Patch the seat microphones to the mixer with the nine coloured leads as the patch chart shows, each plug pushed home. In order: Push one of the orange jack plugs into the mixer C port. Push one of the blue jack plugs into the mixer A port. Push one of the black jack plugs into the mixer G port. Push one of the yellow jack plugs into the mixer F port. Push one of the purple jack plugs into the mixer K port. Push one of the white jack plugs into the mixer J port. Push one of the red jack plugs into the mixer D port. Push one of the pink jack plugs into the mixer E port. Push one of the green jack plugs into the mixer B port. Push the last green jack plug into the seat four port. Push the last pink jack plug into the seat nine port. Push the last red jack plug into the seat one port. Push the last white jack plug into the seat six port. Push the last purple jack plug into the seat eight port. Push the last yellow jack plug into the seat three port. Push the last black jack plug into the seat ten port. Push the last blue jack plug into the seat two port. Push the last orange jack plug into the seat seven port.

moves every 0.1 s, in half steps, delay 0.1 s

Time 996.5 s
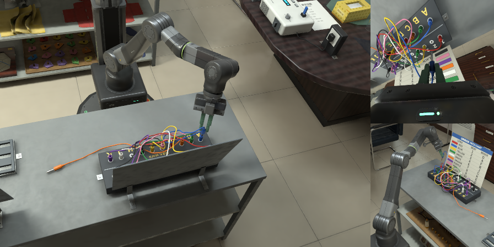C552 R549756439492590456599501484014e500718538

R499564481472474500500
R498570494476478498500
R496570508487488499500
R493564515
R494550517
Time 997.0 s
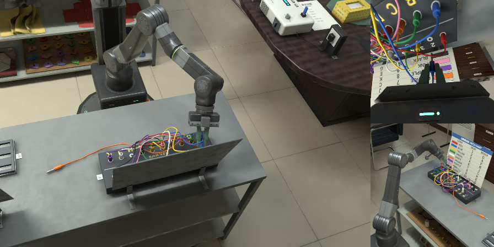C552 R549773434502578438600501504014e495713543

R494534517
R494516513
hold
hold
hold
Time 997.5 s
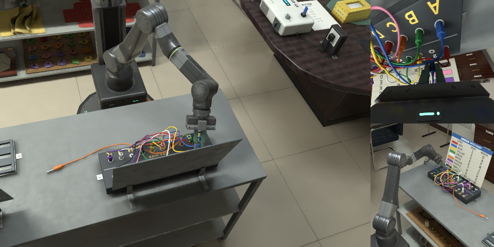C552 R548781437502578438600501504014e494712544

R499504503502498499500
R501508504
R500508504502500499500
R499510503
R498516501
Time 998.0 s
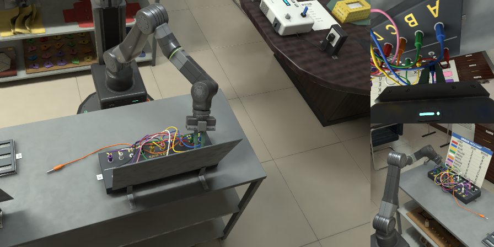C552 R548783437503579439600500505014e494712544

R499524503
R499528503
R499534503
R498538501
R498540501
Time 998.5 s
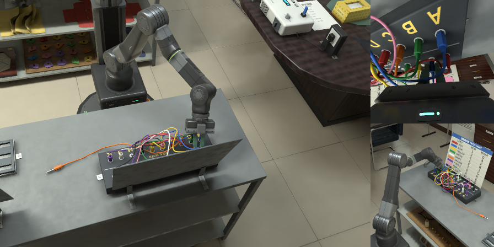C552 R548788437503578437600500505014e495713543

R498534501
R498518501
R498508501
R498500501
R498496501
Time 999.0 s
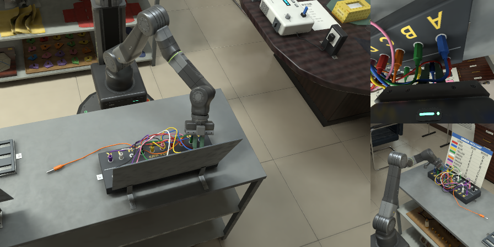C552 R548790437503578438600500505014e496714543

hold
hold
R499496503500500500510
R499496503500500500509
hold
hold
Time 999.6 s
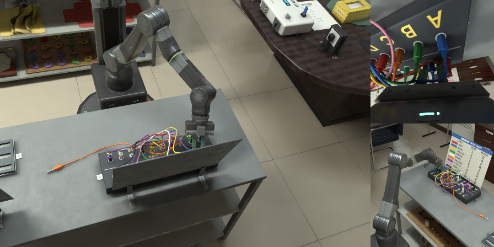C552 R548790437503579439600500504023e496714543

hold
hold
R498500501
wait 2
R499484513
R497466527500498500500
R492450541506490500500
R486442550515480501500
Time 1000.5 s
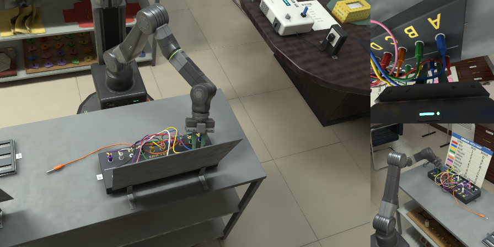C552 R548787440503579439600500505023e494712545

R480440554520474503500
R474442557521470505500
R462448553524470506500
R446454544524470506500
R431468526522470509500
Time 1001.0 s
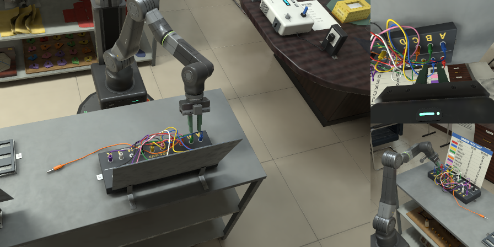C552 R542772454513589455596500528023e483705554

R418480509521470509500
R414490493521470511500
R412494488521470511500
R413498485520470514500
R413498483518470515500
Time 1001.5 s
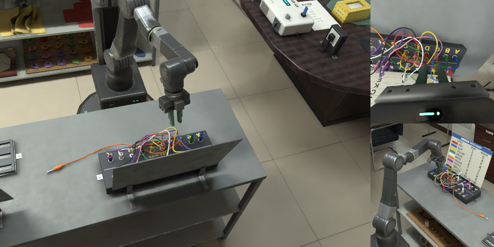C552 R522767455515596478584500554023e475703553

R416500480518470515500
R416502480517470517500
R415502478515470518500
R417502477513470519500
R419502477513470519500
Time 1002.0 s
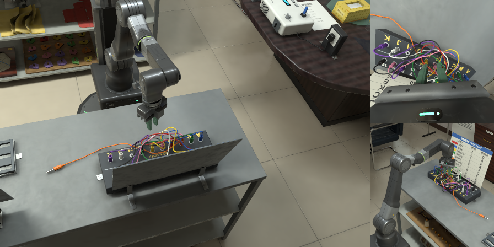C552 R499767450504600496565500576023e473707542

R419504477512470521500
R418506475512470521500
R418506475510470522500
R420504474508470522500
R420504474508470522500
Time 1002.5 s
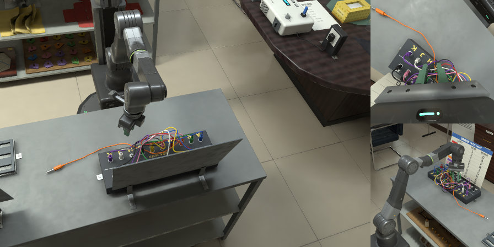C552 R477769443486599507541500591023e472712531

R420506474506470521500
R420508474504470522500
R423506475503470525500
R423508475503468525500
R423508475500468523500
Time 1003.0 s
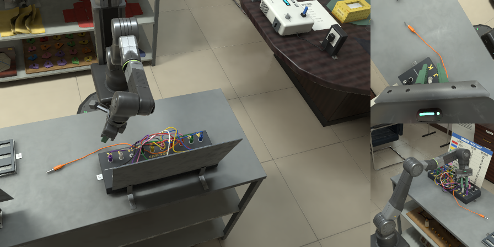C552 R455771436464593505514500599023e469716524

R423510475498470524500
R424510475498470522500
R424512475496470523500
R423514475494470524500
R424516475494470524500
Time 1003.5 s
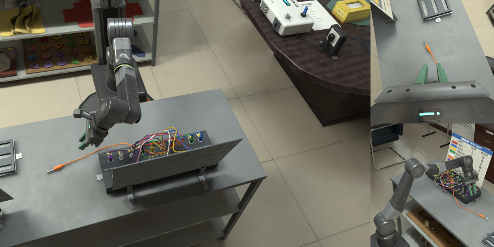C552 R435774429446584492485500599023e465715524

R427520476493468522500
R430528477491468521500
R439540480489470521500
R451552484489470521500
R474558493489474517500
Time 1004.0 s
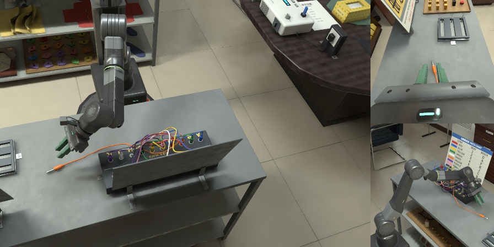C552 R415781422435570471458499591023e458713526

R491556499491482510500
R501546502495490504500
R503534501
R501518502
R501504502498500501500
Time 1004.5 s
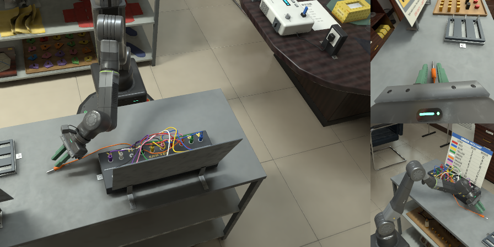C552 R412795421434562458446499584023e456714525

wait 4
R501498504
hold
hold
hold
R502514506
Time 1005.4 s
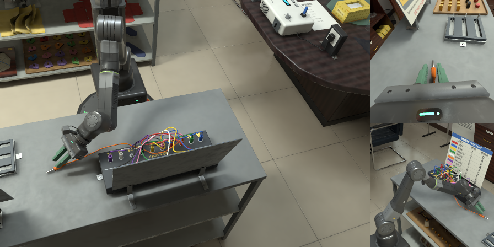C552 R412795421434562457446500584023e456714525

R503528509
R503532507
R501528504
R501522502
R501514502
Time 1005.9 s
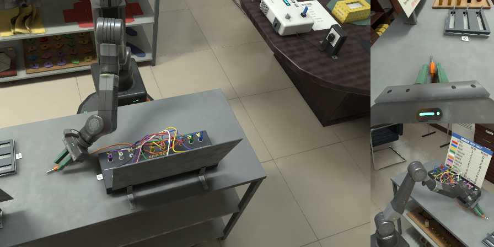C552 R412803422434562457446500584023e455716523

R501506502
hold
hold
R501498502500500500477
hold
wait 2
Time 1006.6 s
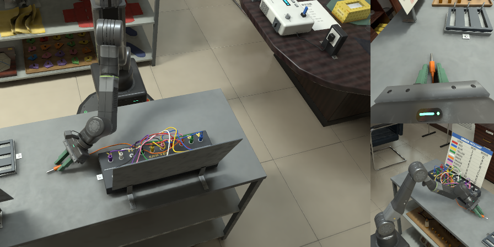C552 R412804422434562457446500584023e455716521

hold
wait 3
R501480504
R504460505
R505440507502506495500
R505428507507514489500
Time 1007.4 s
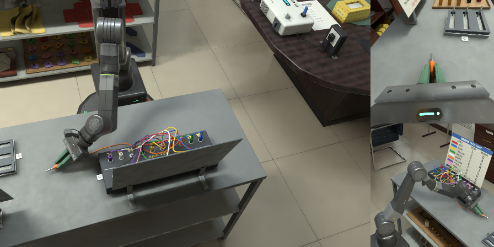C552 R413800422434562457446500584013e456715524

R506420511510520481500
R509418514513524478500
R515418518512526476500
R520418520512528474500
R529422527509528473500
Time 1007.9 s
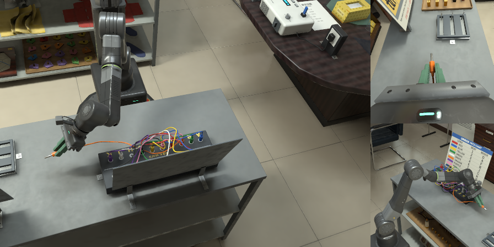C552 R415780425439575475462500592013e457712528

R538428533507528474500
R549438541507528474500
R560450546505528473500
R566462550505526473500
R571470555503528473500
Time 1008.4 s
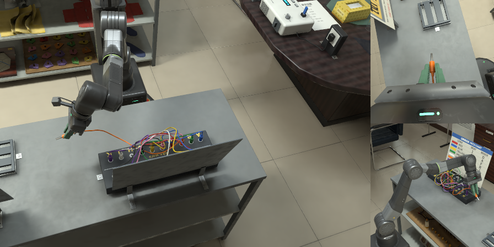C552 R426762434457590493486501599013e459712529

R574478556503528473500
R576482555500528472500
R579488552498528471500
R582488548497528474500
R586488541497528474500
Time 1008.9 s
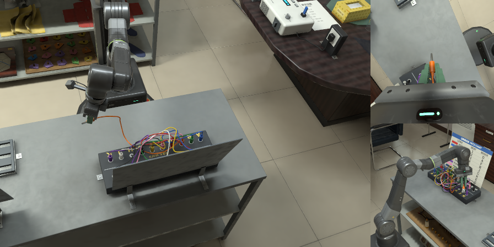C552 R446757447480598501511501599013e461707538

R588486531496528472500
R588486514494528472500
R588484495492528473500
R580486468490528474500
R570486448488528474500
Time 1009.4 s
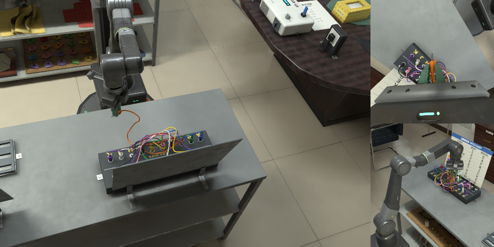C552 R470753453505600498535500594013e463704546

R561488435487528475500
R556488426485528476500
R552492423485528476500
R551496424483528477500
R549506424481528477500
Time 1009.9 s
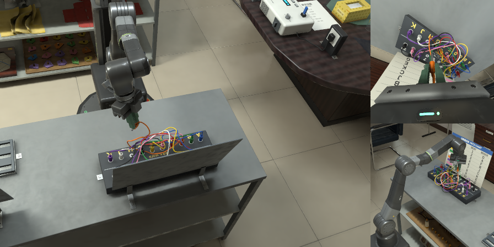C552 R487750435525595483557500582014e466708537

R546522428479530478500
R535550444480530480500
R522574466479528482500
R509586484479526484500
R502588495480522486500
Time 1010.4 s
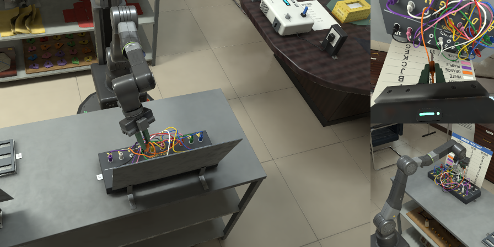C552 R498759419535585460576500565014e468709536

R501582502488514492500
R498570507
R499554509
R500538511
R501518508
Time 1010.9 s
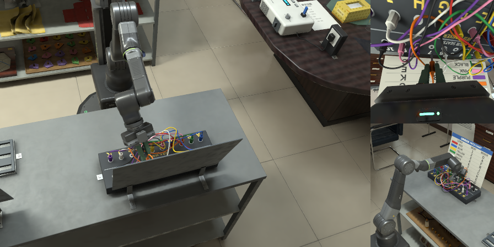C552 R498779419536578449582500557014e468708538

hold
hold
R496502501
R496506501498500501500
R498508501
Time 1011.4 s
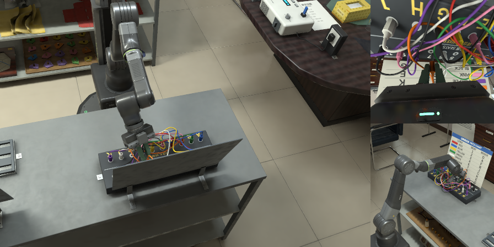C552 R498782420535578449582500557014e468708538

R499510503
R499516503
R499520503
R501526502
R501532502
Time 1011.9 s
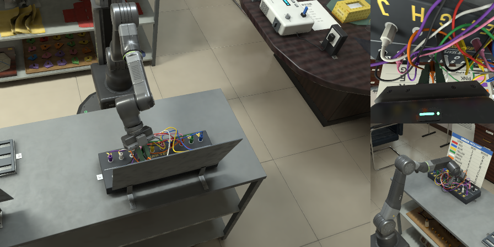C552 R498786420535578448582501557014e468708538

R500540500
R499538503
R500532500
R501516502
R501506502
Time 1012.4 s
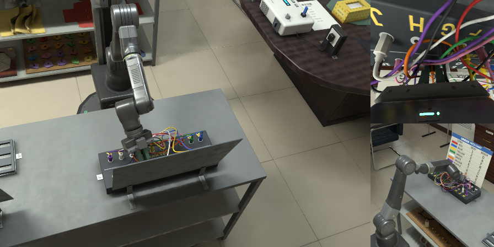C552 R498791420536577447582501557014e468709536

R499496503
R499494503503500503500
hold
hold
R498494501500500500510
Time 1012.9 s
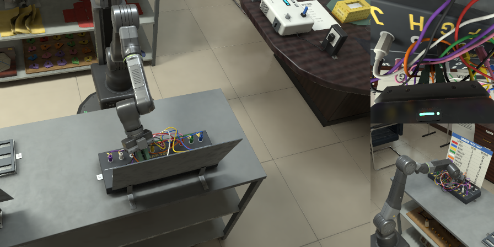C552 R498791420535578449582501557014e468709536

R498494501500500500509
hold
hold
hold
R501500502
hold
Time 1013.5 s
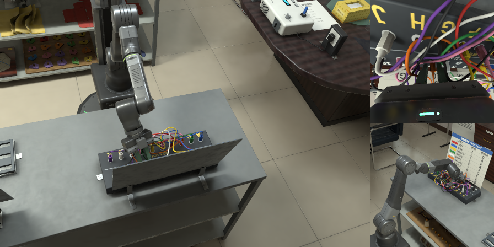C552 R498790420535579449582501557022e468709536

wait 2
R493484511
R487466522
R481450535
R477444543
R477434553
